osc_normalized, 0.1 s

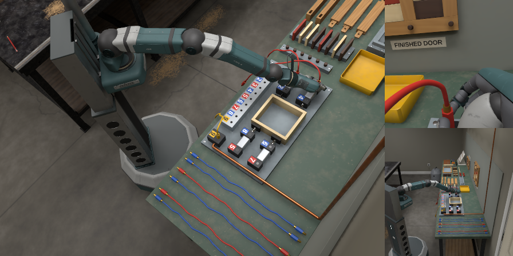R 862 -282 889, 69 27 -67, 43 -90 8, 2, tips 21 34 106, 18 57 108, 7 45 63. Base. Camera 326 -1014 2100, -3 50 -87, 96 -22 -16

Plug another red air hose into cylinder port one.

[0.007, -0.007, 0.032, -0.001, -0.014, 0.000, 1.00, 0.013, -0.075, 0.038, -0.013, 0.069, 0.044, 0.000, 0.000, 0.000, 0.000, 0.000, 0.000]
